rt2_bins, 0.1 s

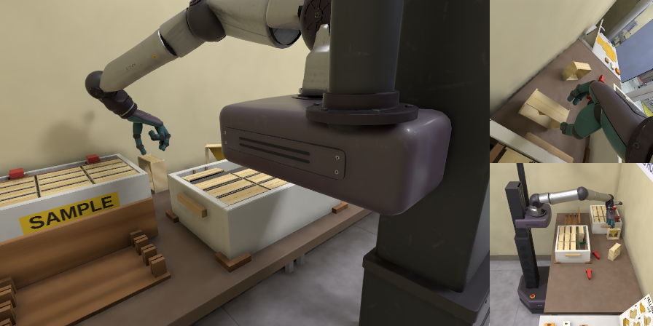R 683 75 928, -1 -3 -100, 5 -100 3, 47, tips 15 16 124, 23 78 125, 6 78 125, -10 40 66, -22 39 59. Base. Camera -186 383 1145, 75 -59 -31, -63 -78 -5

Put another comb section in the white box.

0 133 129 123 128 128 128 131 128 128 128 128 128 128 128 128 128 128 128 128 128 128 128 128 128 128
